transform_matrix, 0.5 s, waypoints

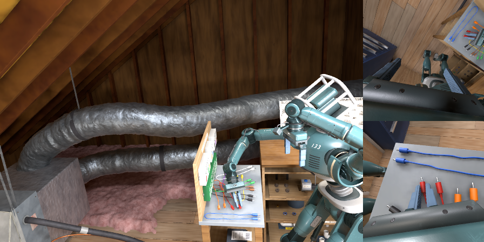R 474 -95 18, -4 58 -81, 100 7 0, 13. L 331 250 448, 0 0 -100, 0 -100 0, 110. Base. Camera 886 1316 1038, -10 -94 -32, -98 14 -11
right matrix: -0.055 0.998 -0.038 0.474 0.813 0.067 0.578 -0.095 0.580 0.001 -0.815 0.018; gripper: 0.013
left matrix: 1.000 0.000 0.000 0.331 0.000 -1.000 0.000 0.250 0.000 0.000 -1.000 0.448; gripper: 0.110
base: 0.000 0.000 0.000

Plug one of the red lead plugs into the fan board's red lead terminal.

right matrix: 0.165 0.979 0.123 0.479 0.794 -0.206 0.572 -0.098 0.585 0.003 -0.811 0.059; gripper: 0.000
left matrix: 1.000 0.000 0.000 0.331 0.000 -1.000 -0.001 0.250 0.000 0.001 -1.000 0.448
